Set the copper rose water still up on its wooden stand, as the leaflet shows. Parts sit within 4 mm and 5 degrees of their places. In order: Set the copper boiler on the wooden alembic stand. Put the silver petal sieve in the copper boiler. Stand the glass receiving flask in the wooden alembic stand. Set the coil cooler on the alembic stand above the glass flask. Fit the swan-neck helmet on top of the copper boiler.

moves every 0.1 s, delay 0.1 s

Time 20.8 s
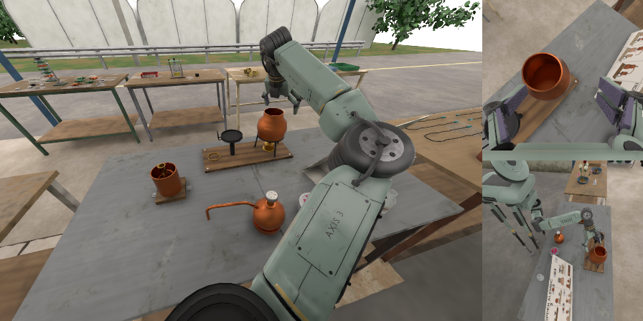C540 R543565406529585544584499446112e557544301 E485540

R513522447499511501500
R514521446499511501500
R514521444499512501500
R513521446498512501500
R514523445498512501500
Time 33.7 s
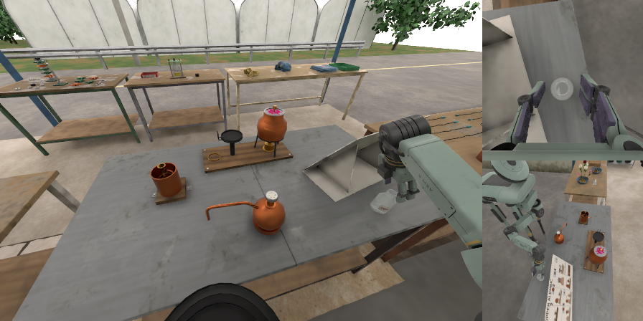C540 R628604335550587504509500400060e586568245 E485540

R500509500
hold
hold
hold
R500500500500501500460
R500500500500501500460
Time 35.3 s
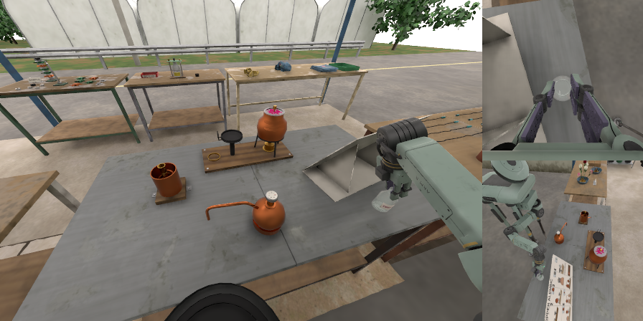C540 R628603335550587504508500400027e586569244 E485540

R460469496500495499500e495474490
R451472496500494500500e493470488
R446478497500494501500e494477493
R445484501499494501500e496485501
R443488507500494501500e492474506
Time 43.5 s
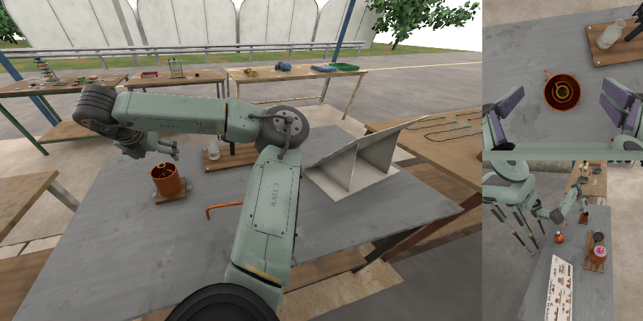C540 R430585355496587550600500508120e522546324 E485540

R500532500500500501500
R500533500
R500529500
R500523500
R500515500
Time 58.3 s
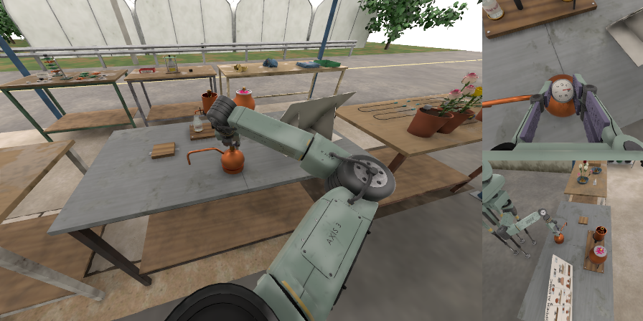C540 R491596392505581558600500492034e561563305 E485540

R492450511500496500500
R490449512500496501500
R489449513501496501500
R490449513501496500500e480481509
R490449513501496500500
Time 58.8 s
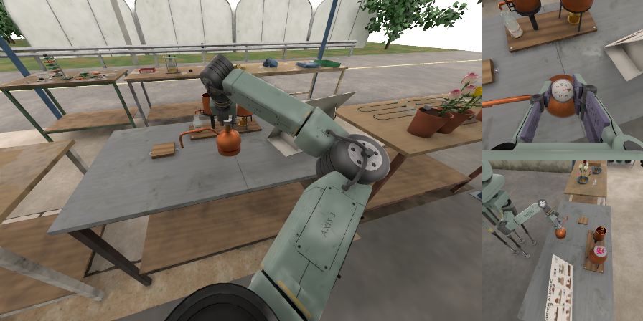C540 R487572397501581558600500498034e553552308 E485540

R489448513501495500500
R490449513501496500500
R490449513501496501500
R490450513501496501500e466486513
R490452513501496500500e464488512
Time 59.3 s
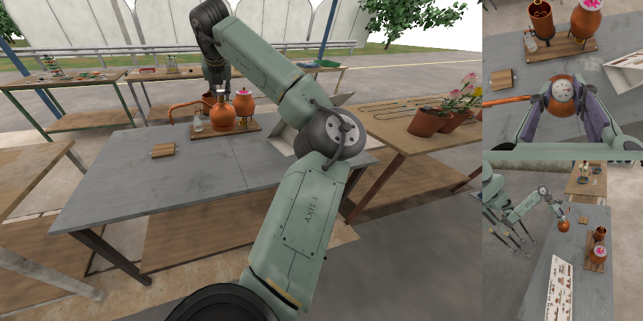C540 R482546404496581558600500506034e540541313 E485540

R491460511501497500500
R494470507501498500500
R497482504
R499491502
hold
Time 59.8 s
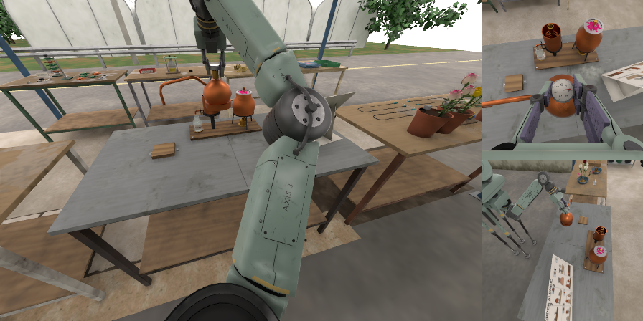C540 R478529409494581558599500512034e525534316 E485540

hold
hold
R500499500500499501500 B503499500
B509495500
R500500500 B517489500
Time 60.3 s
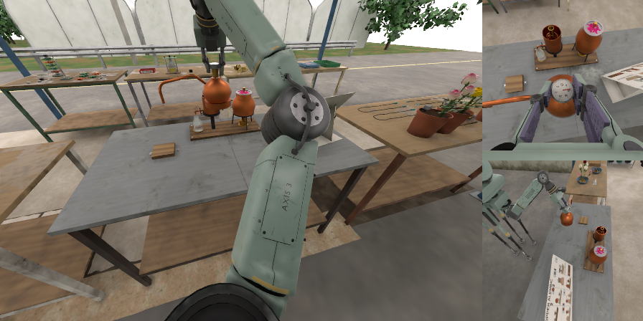C540 R478528409493581558599500512034e525534316 E485540

B526482501
B535476501
B543471501
B549467501
B553464501
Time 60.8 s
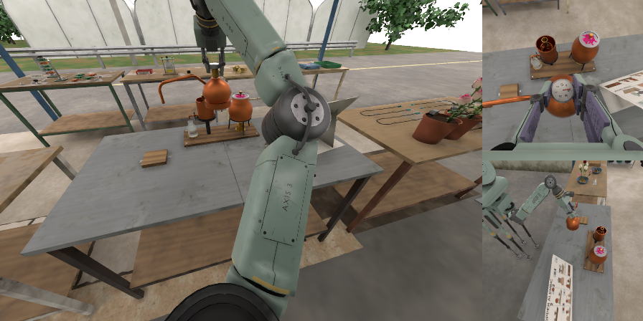C540 R478528409493581558599500512034e524534313 E485540

B556463501
B559461501
B559461501
B557462501
B556463501
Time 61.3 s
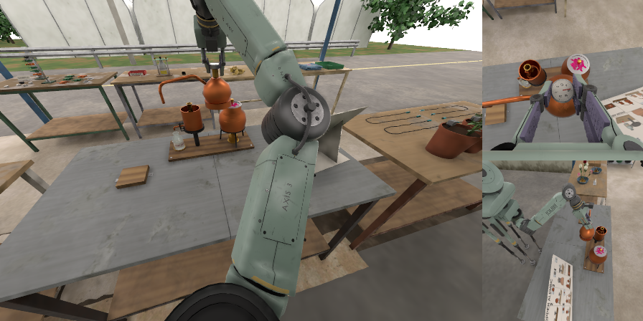C540 R478529409493581558599500512034e524534313 E485540

B552465501
B545470501
B538474501
B530480500
B522485500
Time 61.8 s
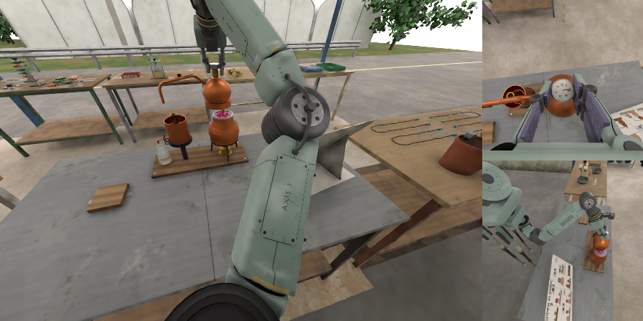C540 R478528409493581558599500512034e524534314 E485540

B513491500
hold
hold
hold
hold
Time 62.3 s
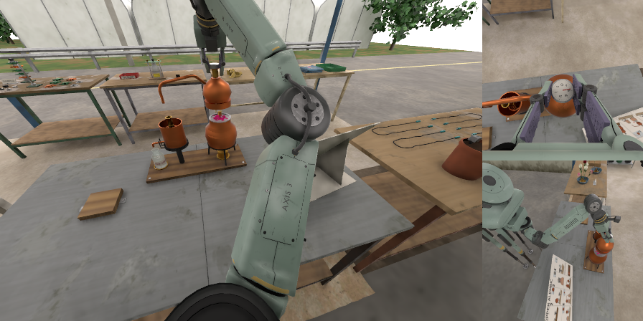C540 R478528409493581558599500512034e525534316 E485540

hold
hold
hold
R501503500
R501508500
R501510501500501501500
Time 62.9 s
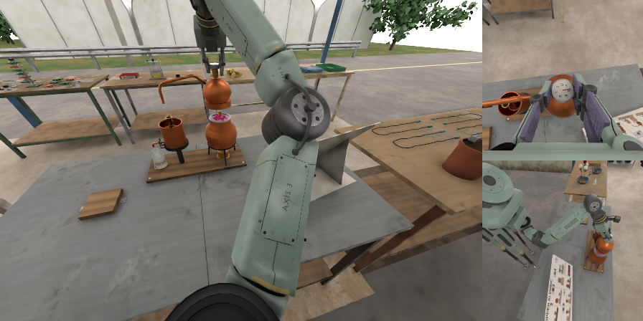C540 R478529409493581558599500512034e525534316 E485540

R501508500
hold
R500500499
hold
hold
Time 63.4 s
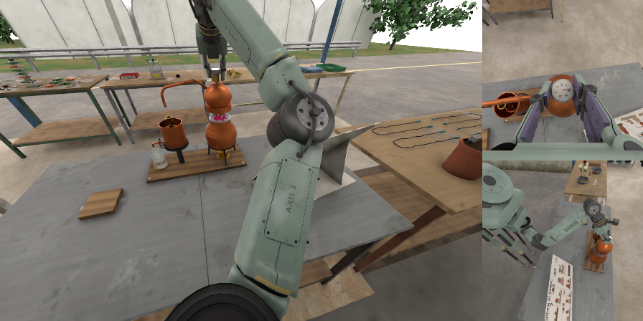C540 R479532409493581558599501511034e528537317 E485540

hold
hold
hold
R500498499
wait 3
R500506499
R500513499
R501517500
R501516500
R500514499
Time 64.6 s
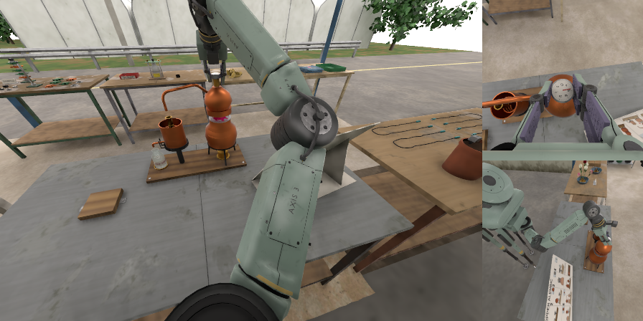C540 R479537409493581558599501511034e531539317 E485540

R500512499
R500512499
R500511499
R500515499
R501511501
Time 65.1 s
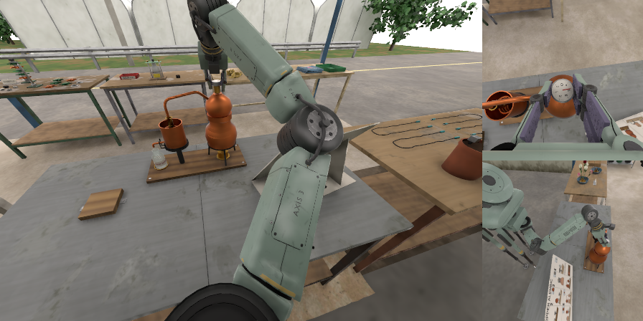C540 R478543409493581559599501511034e534543317 E485540

R501502499
hold
hold
R500500501500500499540
R500500500500500499540
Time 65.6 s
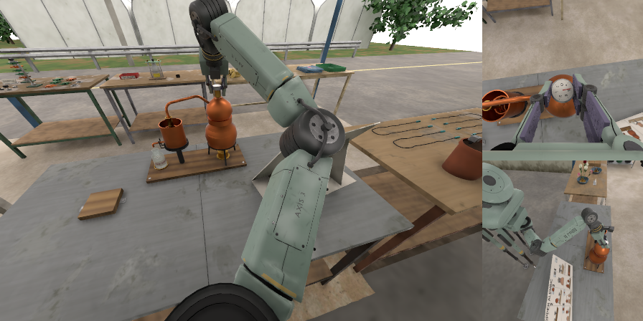C540 R479546409493581558599501511034e536544317 E485540

R500501500500500500540
R500501500500500500540
R500501500500500500540
R499500500500500500540
R500500500500500500535
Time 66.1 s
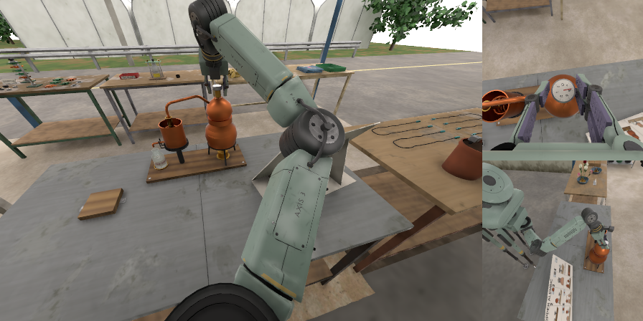C540 R479546409493581559599500511049e536544317 E485540

hold
hold
hold
R500498500
R500489500
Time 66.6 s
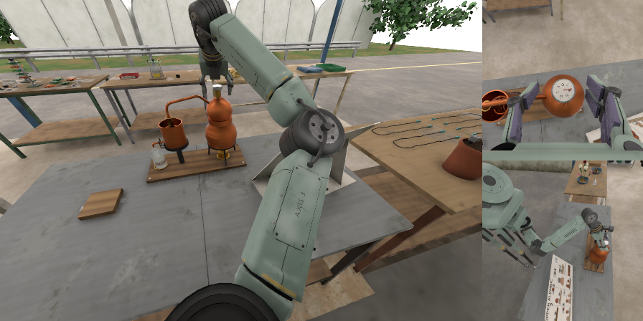C540 R479546409493581559599500511080e535544317 E485540

R500479499
R501470492
R501468483
R503474472
R504483464
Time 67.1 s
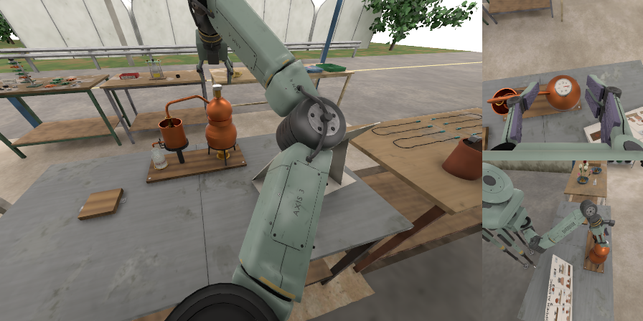C540 R479534405493581559599501511080e533538315 E485540

R505489460e520497487
R505492460
R503495468499500500500
R502496477
R501498488
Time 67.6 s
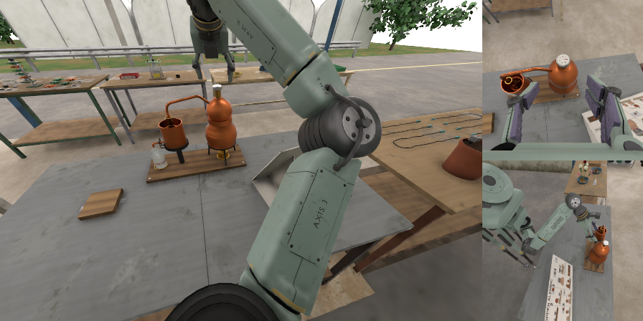C540 R481529386493580559599500511080e542536309 E485540

R501500496
hold
hold
R500500500
hold
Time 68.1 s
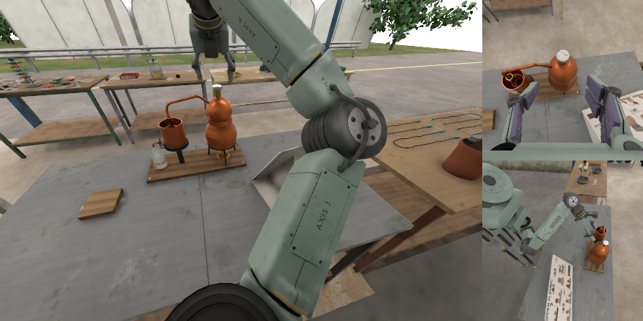C540 R481529384493581558599500511080e543536307 E485540

hold
hold
hold
hold
hold
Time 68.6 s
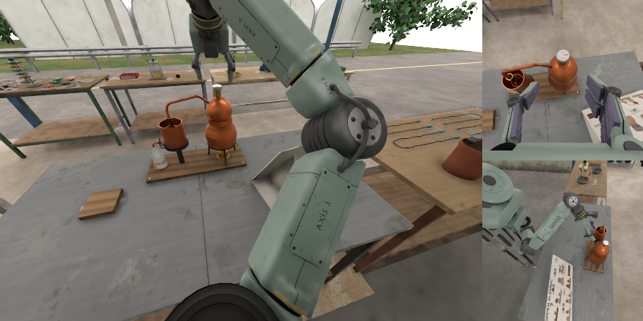C540 R481529384493581558599500511080e543535307 E485540

done
